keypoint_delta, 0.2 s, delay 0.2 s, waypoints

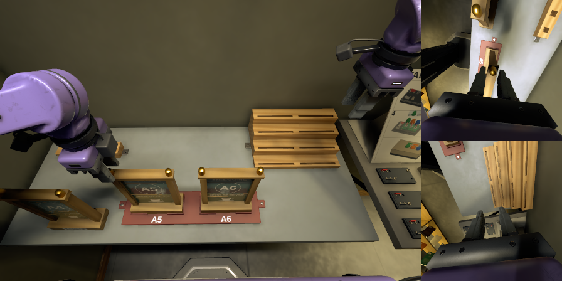R 340 353 351, 0 100 0, -1 0 100, 34. L -226 409 212, 0 100 0, -1 0 100, 28. Head -1 54. Camera 655, 0 81 58, 100 0 0

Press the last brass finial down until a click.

R500500500498501500498500500 L500507500 E501500
